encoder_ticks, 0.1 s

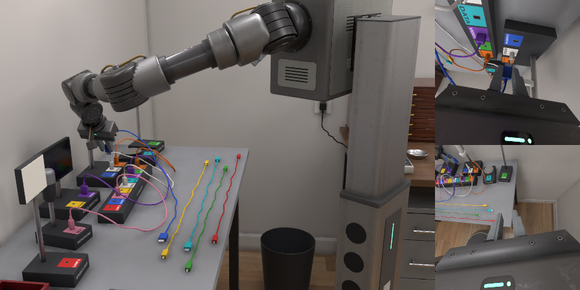R joints 60 59 -40 120 -72 -5 -89, 538 -270 345, 46 54 -71, 77 -64 0, 20. L joints 58 50 -62 66 -58 8 38, 635 376 136, 34 -50 -79, 86 51 5, 20. Torso joints 863. Base. Camera -653 1239 625, 65 -70 -31, -74 -67 -2
2727,2721,1592,3408,1224,1996,1038,20,2710,2612,1342,2801,1386,2143,2481,20,863,0,0,2048

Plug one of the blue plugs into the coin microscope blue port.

2726,2722,1592,3410,1224,1996,1040,20,2696,2563,1322,2695,1407,2144,2469,0,863,0,0,2048
